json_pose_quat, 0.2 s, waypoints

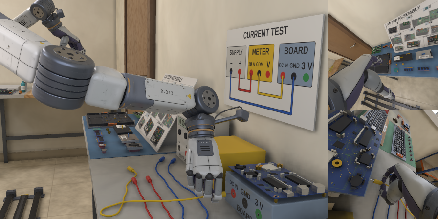R 417 -673 827, 12 8 -99, -68 -72 -14, 0, tips 17 38 106, 20 53 108, 6 45 62, -10 43 56, -22 42 51. L 544 136 1128, 0 0 -100, -100 0 0, 96, tips 15 12 123, 21 -106 124, 4 -106 125, -13 -107 122, -28 -104 102. Base. Camera -143 -1071 1138, 71 69 -16, 70 -71 1
{"right": {"position": [0.417, -0.673, 0.827], "rotation": [0.061, -0.926, 0.371, -0.039], "gripper": 0.000, "thumb": [0.017, 0.038, 0.106], "index": [0.020, 0.053, 0.108], "middle": [0.006, 0.045, 0.062], "ring": [-0.010, 0.043, 0.056], "little": [-0.022, 0.042, 0.051]}, "left": {"position": [0.544, 0.136, 1.128], "rotation": [0.000, 0.707, -0.707, 0.000], "gripper": 0.096, "thumb": [0.015, 0.012, 0.123], "index": [0.021, -0.106, 0.124], "middle": [0.004, -0.106, 0.125], "ring": [-0.013, -0.107, 0.122], "little": [-0.028, -0.104, 0.102]}, "base": [0.000, 0.000, 0.000]}

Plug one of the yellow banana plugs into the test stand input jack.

{"right": {"position": [0.423, -0.676, 0.827], "rotation": [0.060, -0.926, 0.370, -0.040], "thumb": [0.019, 0.048, 0.100], "index": [0.021, 0.042, 0.101], "little": [-0.021, 0.041, 0.051]}, "left": {"position": [0.544, 0.136, 1.127]}}
